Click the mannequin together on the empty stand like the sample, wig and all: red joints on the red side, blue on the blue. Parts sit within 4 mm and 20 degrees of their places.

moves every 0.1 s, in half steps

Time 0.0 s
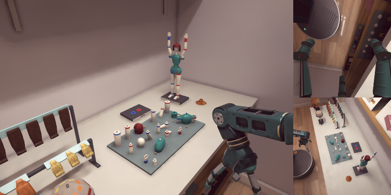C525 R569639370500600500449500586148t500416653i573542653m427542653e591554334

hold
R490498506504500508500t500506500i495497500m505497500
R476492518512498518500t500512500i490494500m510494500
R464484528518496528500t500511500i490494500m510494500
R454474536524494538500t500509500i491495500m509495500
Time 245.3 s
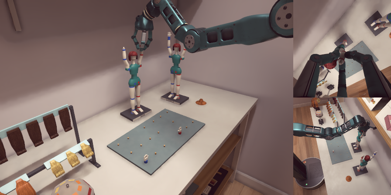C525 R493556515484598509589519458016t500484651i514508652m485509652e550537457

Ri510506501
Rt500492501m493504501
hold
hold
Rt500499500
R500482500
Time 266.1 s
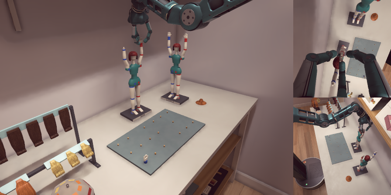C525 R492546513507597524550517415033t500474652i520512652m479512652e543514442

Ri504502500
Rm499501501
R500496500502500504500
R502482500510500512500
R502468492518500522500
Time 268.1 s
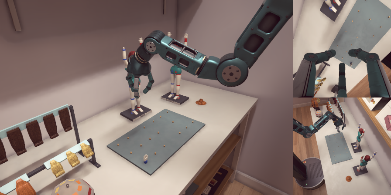C525 R491590444494599514578513438039t500472652i524514652m476514653e567551402

R513590402488482498500
R515590402486480500500
R517590404486480502500
R519588408486480502500
R519586412488482504500
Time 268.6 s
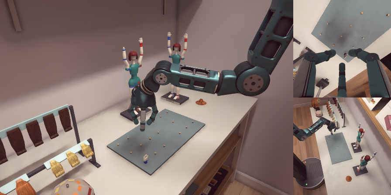C525 R494613419493600502587507452039t500472652i524514652m476514653e578555395

R517578424490484504500
R516572440492488504500
R510562466494492504500
R504550484
R500528496
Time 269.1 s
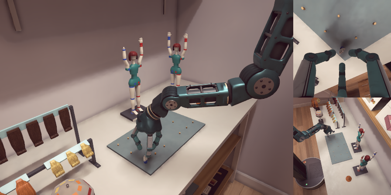C525 R498631405490599495591507460039t500472652i524514652m476514653e582556392

hold
hold
hold
hold
R500508502
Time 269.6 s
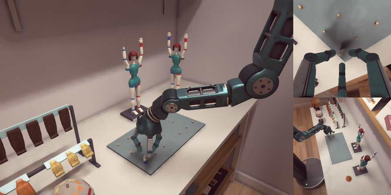C525 R497632405490599495591507460039t500472652i524514652m476514653e582556392

R500520502500498500500
R500532502
R500536500
R500532500
R500520500
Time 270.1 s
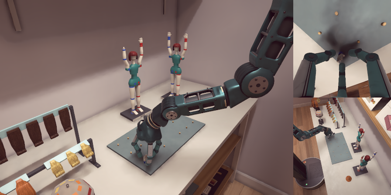C525 R497640405490599495592507461039t500472652i524514652m476514653e579556393

R500510500
hold
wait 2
Rt500504500i496498500m505497500
hold
Rt500504500i496498500
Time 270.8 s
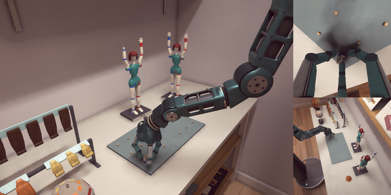C525 R497641405490599495592507460033t500475652i522513652m479512653e578555393

Rt500504500i496498500m505497499
Rt500504500i496498500m505497499
Rt500504500i496498500m505497500
Rt500504500i496498500m504498500
Rt500504500i496498500m504498500
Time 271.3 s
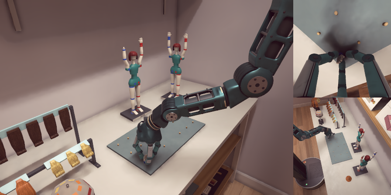C525 R497641405490599495592507460020t500481652i517510652m485509652e578555393

Rt500504500i496498500m504498500
Rt500504500i496498500m504498500
Rt500504500i496498500m504498500
Rt500504500i496498500m504497500
Rt500499500i495497500m500500499
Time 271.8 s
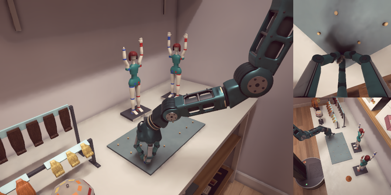C525 R497640405490599495592507460011t500486653i512507653m489506653e578555393

Rt500504498i495497497m505497497
Rt500510495i488493492m513493492
Rt500517491i483490488m519489488
R500494500t500517491i483490488m519489487
R500484500i485491490m518489488
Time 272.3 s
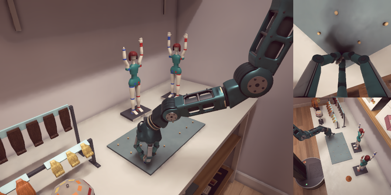C525 R497640405490599495592507460005t500487652i508505651m491505651e578555393

R502476500i485491490
R502474500m517489488
R500474500m517489488
R498474500m517489488
R500480500i486491490m517488488
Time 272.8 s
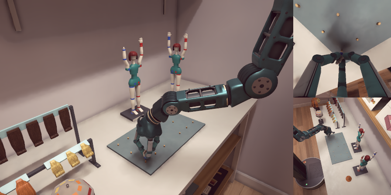C525 R498634405490599495592507461005t500487652i508505651m492505651e581556393

R500490500i486491490m517488488
Rt500517491i486491490m517488488
Ri486491491m517488488
Ri486491491m516488488
R500494500i486491491m516488488
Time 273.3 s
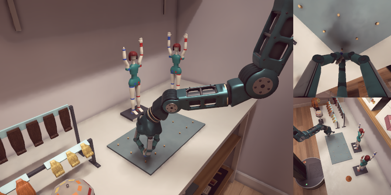C525 R498632405490599495592507460005t500487652i508505651m492505651e582556393

R500486500i486490491m516487488
R496478506494514500500i486490491m516487488
R492472516486536500500i486490490m516487488
R488470526478558500500i487490490m516487488
R486472534474574500500i487490490m516487488
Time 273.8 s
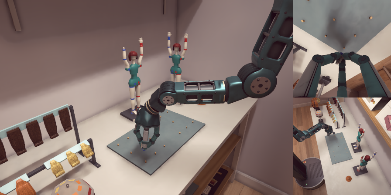C525 R496626409487598487576501435005t500487652i508505651m492505651e581556393

R484472538472580500500i487490491m516487488
R482472538474582502500i487490491m516486488
R484472538474584502500t500517490i487490491m515486488
R484472538476584502500i487490491m515486488
R484472540476584502500i487490491m515486488
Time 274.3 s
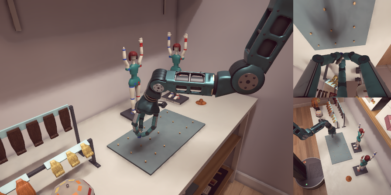C525 R491619419471594479512482402005t500487652i508505651m491505651e574554396

R482472540476584504500i487490491m515486488
R482472542474584504500i488490491m515486488
R482472540474584504500i488490491m515485488
R482470540474584504500i488490491m515485488
R484468540474584504500i488490491m515485488
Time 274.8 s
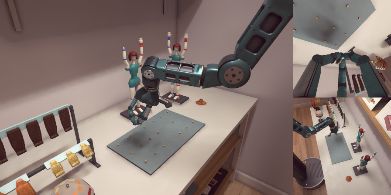C525 R487611430454588487444460427005t500487652i508505651m492505651e566551401

R484468540474584504500i488490492m515485488
R484466540474584504500t499517491i488490492m515485488
R484466540474584504500t499517491i488490492m515485488
R484466542472584506500t499517491i488490492m515485488
R484464540472584506500i488490492m515485488
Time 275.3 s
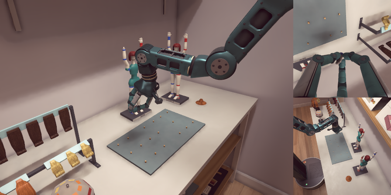C525 R482602441446584506416446495005t500487652i508505651m492505651e559547408

R486462542472584506500t499517490i489490492m515485488
R486460542472582504500t499517490i489490492m514485488
R486458540470582504500t499517490i489490492m514485488
R488456540470582504500t499517490i489490492m514484488
R490454540468582504500t499517490i489490492m514484488
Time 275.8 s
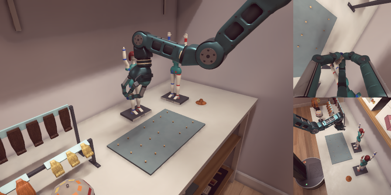C525 R480593451452585521437450560005t500487652i508505651m492505651e553541416

R492450542468582504500t499517490i489490492m514484488
R494448542468582502500t499517490i489490492m514484488
R494446542466582502500t499517490i489490492m514484488
R496444540466582502500t499517490i490490492m514484488
R496442542464582502500t499517490i490490492m514484488
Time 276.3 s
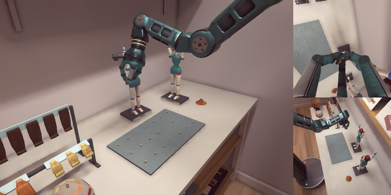C525 R478577462469592524506477597005t500487652i508505651m492505651e549534426

R496442540464580502500t499517490i490490492m514484488
R496442542464580502500t499517490i490490493m514484488
R498442542464580502500t499517490i490490493m514484488
R498442542464580504500t499517490i490490493m514484488
R498444544462580504500t499517490i490490493m514484488
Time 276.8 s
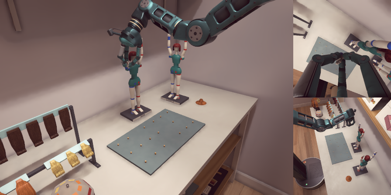C525 R478562473479597511571507570005t500487652i508505651m492505651e548526435

R498446544462580504500t499517490i491490493m514484488
R496446546462578504500t499517490i491490493m514484488
R496450546464578506500t499517490i491490493m514483488
R496452548464578506500t499517490i491490493m514483488
R494456546464578508500t499517490i491490493m514483488
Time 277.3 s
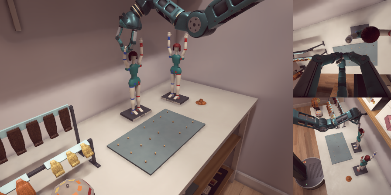C525 R477550484477597494597524509005t500487652i509505651m492505651e549520443

R494460550464576508500t499518490i491490493m514483488
R492470550468572506500t499518490i491490494m513483488
R490478548474564506500t499518490i491490494m513483488
R492490534484544504500t499518490i492490494m513483488
R496500516t499518490i491490493m513483488
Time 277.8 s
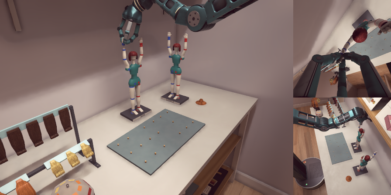C525 R475543496464592486582524448005t500487652i509505651m491505651e550516447

R498504502t499518490i492490494m513483488
Rt499518490i492490494m513483488
Rt499518490i492490494m513483488
Rt499518490i492490494m513483488
Rt499518490i492490494m513483488
R500500498502500498500t499518490i492490494m513483488
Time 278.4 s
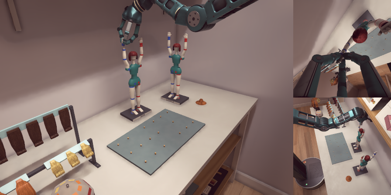C525 R474544496465593487582524448005t500487652i509505651m492505651e550516447

R500502496506500496500t499518490i492490494m513483488
R500504496504500494500t499518490i492490494m513483488
R500506498500500494500t499518490i492490494m513483488
R498506500498500494500t499518490i493490494m513483488
R498508502496500496500t499518490i493490494m513483488
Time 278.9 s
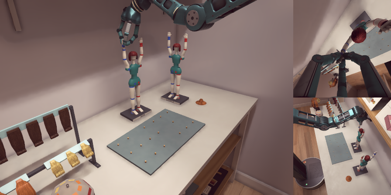C525 R474545495469594488583520448005t500487652i509505651m492505651e548515446

R498510502496500496500t499518490i493490494m513483488
R500510502t499518490i493490494m513483488
Rt499518490i493490494m513483488
Rt499518490i493490495m513483489
R500510502t499518490i493490495m513483489
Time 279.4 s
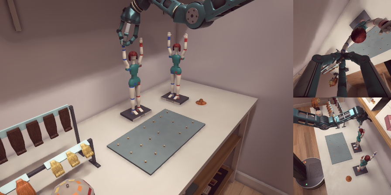C525 R474545495470594487583519448005t500487652i509505651m491505651e548513447

Rt499518490i493490495m513483489
Rt499518490i493490495m513483489
Rt499518490i493489495m513483489
R502506500500500500500t499518490i493489495m513483489
R502498500504500504500t499518490i493489494m513483488
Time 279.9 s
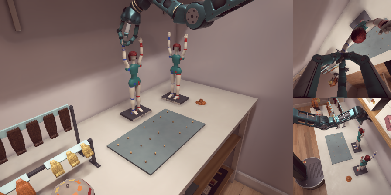C525 R474545496469594487583520448005t500487652i509505651m491505651e548514447

R502494500t499518490i493489494m513483488
R500494500504500502500t499518490i493489494m513483488
Rt499518490i494489494m513483488
R500498498500500502500t499518489i494489494m513483488
Rt499518489i494489494m513483488
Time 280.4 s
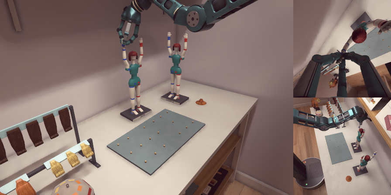C525 R474544496467594489583523448005t500487651i509505651m491505651e549516446

Rt499518490i494489495m513483489
R500502500500500498500t499518490i494489495m513483489
R500504498498500498500t499518490i494489495m513483489
R498504496498500496500t499518490i494489495m513483489
R498506498496500496500t499518490i494489495m513483489
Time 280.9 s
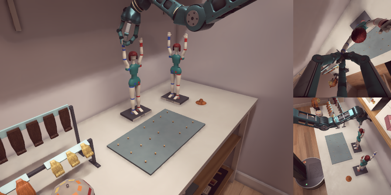C525 R474545495469594488583521448005t500487651i509505651m491505651e548515446

R498506500t499518490i494489495m513483489
R500508502498500498500t499518490i494489495m513483489
R500510500t499518490i494489495m513483489
Rt499518490i494489495m513483489
Rt499518490i494489495m513483489
R500510502t499518490i494489495m513483489
Rt499518490i494489495m514483489
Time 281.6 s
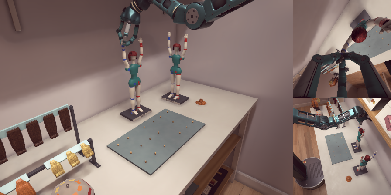C525 R474545495470594487583519448005t500487651i509505651m491505651e548514446

R502504500500500500500t499518490i495489495m514483489
R502496500504500502500t499518490i495489495m514483489
R502494500504500504500t499518490i495488495m513483488
R500494500t499518490i495488495m513484488
Rt499518490i495488495m513484488
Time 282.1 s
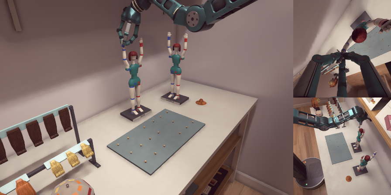C525 R474544495468594489583522448005t500487652i509505651m492505651e549516446

Rt499518490i495488495m513484489
Rt499518490i495488495m513484489
R500500502t499518490i495488495m513484489
R502502504t499518490i495488495m513484489
R502502506t499518490i495488495m513484489
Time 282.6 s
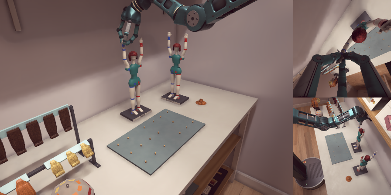C525 R474544496468594489583522448005t500487652i509505651m492505651e549515446

R500502504500500498500t499518490i495488495m513484489
R500502502t499518490i495488495m513484489
R500506500498500496500t499518490i495488495m513484489
R500510500496500496500t499518490i495488495m513484489
R498508500t499518490i495488495m513484489
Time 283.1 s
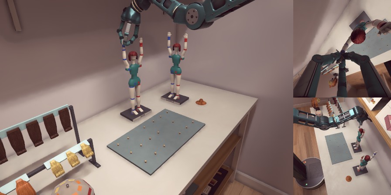C525 R475545496470595488583520448005t500487652i509505651m492505651e548514447

R500510500498500498500t499518490i495488495m513484489
Rt499518490i495488495m513484489
Rt499518490i495488495m513484489
R500498500t499518490i495488495m513484489
Rt499518490i495488495m513484489
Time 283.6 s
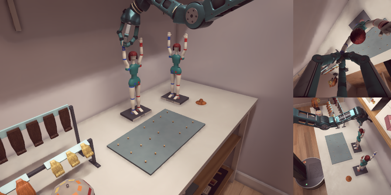C525 R474547496471595487583518448005t500487652i509505651m492505651e548513447

Rt499518490i495488495m513484489
R500502500t499518490i495488495m513484489
R500510500t499518490i495488495m513484489
R500518500t499518490i495488495m513484489
R500520500t499518490i495488495m513484489
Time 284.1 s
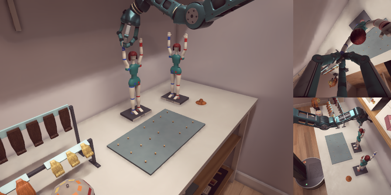C525 R474547496470595487583519448005t500487651i509505651m492505651e548514447

R502522500t499518490i495488495m513484489
Rt499518490i495488495m513484489
Rt499518490i495488495m513484489
Rt499518490i496488495m513484489
Rt499518490i496488495m513484489
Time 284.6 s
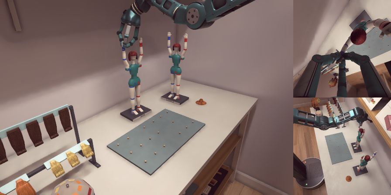C525 R474547496470594487583520448005t500487651i508505651m492505651e548514447

Rt499518490i496488495m513484489
R500516502t499518490i496488496m513484489
R500504502t499518490i496488496m513484489
R500494502t499518490i496488496m513484489
R500492502t499518490i495488495m513484489
Rt499518490i495488495m513484489
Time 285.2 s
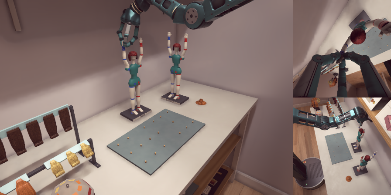C525 R474547496471595486583518448005t500487651i509505651m492505651e548513447

Rt499518490i495488495m513484489
Rt499518490i495488495m513484489
R500498500t499518490i495488495m513484489
Rt499518490i495488495m513484489
Rt499518490i495488495m513484489
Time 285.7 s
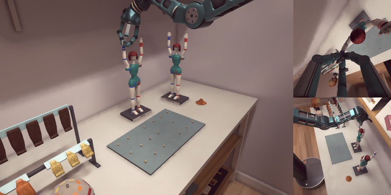C525 R474546496471595487583518448005t500487652i509505651m492505651e548513447

R500498500t499518490i495488495m513484489
R500494498502500502500t499518490i495487495m513484489
R502488498506500506500t499518490i495487495m513484489
R502486498506500508500t499518490i495487495m513484489
R502488498t499518490i495487495m513484489
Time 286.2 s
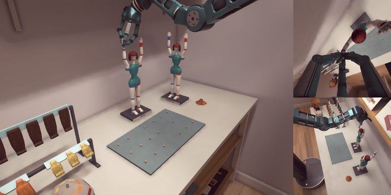C525 R475544496467594490583523449005t500487652i509505651m492505651e549516446

R502496500502500502500t499518490i495487495m513484489
Rt499518490i495487495m513484489
Rt499518490i495487494m513484489
Rt499518490i495487494m513484489
R500500500498502500500t499518490i495487494m513484489
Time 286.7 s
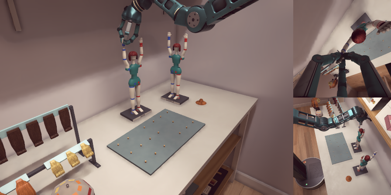C525 R475544496467594490582524449005t500487652i509505651m492505651e549516446

R498504500496502498500t499518490i495487495m513484489
R498506502496502498500t499518490i495487495m513484489
R498508502496500496500t499518490i495487495m513484489
R500508502496500496500t499518490i495487495m513484489
R500508500496500496500t499518490i495487494m513484489
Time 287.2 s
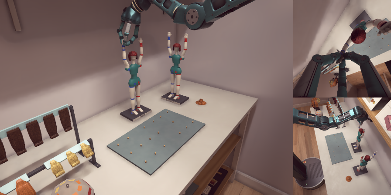C525 R474545496469594487582520447005t500487651i509505651m491505651e548514447

R500510500496500496500t499518490i495487494m513484489
R500512500t499518490i495487494m513484489
R498506502t499518490i495487495m513484489
Rt499518490i495487495m513484489
Rt499518490i495487495m513484489
Rt499518490i495487495m513484489
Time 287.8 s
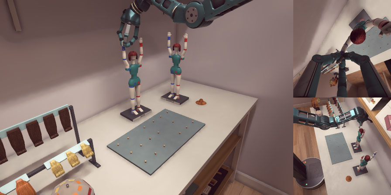C525 R474547496471595486583518447005t500487652i509505651m491505651e548513447

Rt499518490i495487494m513484489
R500508500t499518490i495487494m513484489
R500518500t499518490i495487494m513484489
R500524500t499518490i495487495m513484489
R502528500t499518490i496488495m513484489
